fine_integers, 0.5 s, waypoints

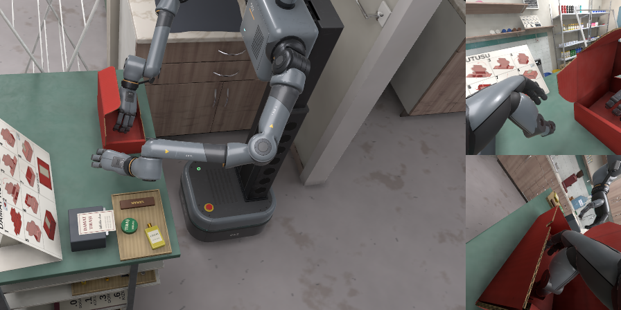R 578 22 20, 35 3 -94, 4 100 5, 79, tips 16 -3 124, 28 93 125, 6 93 125, -17 95 121. L 656 271 128, 7 -52 -85, -93 27 -24, 48, tips 17 -15 124, 26 -79 125, 6 -80 125, -15 -78 121. Base. Camera 783 1263 1580, -31 -52 -79, -95 25 20
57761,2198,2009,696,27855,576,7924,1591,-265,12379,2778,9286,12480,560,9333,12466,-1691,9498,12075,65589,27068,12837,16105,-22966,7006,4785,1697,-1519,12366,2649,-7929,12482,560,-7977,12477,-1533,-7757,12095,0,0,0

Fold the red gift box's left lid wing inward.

57790,1944,688,631,27836,435,6194,1689,323,12383,2780,9211,12498,560,9337,12466,-1702,9514,12074,65436,22951,12611,16197,-22899,7067,3929,1721,-1888,12359,2657,-7414,12397,560,-7504,12479,-1465,-7513,12089,1,-1,7
